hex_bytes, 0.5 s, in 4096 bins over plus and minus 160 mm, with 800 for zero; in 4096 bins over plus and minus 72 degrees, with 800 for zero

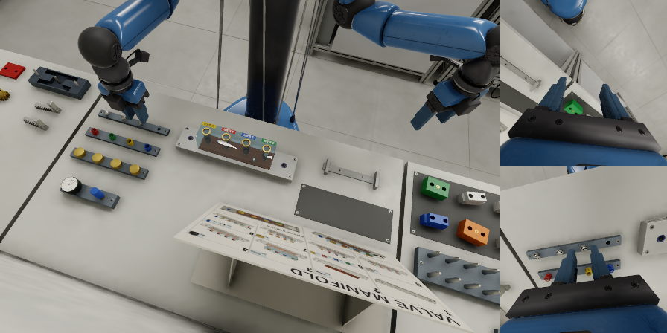R -279 634 457, 0 100 0, 95 0 -30, 28. L 461 568 414, 0 100 0, 95 0 30, 64. Base. Camera 1534, 3 90 44, 100 -3 0

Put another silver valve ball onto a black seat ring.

80A80090E7FF7F37FFB34800800800800800800524800800800
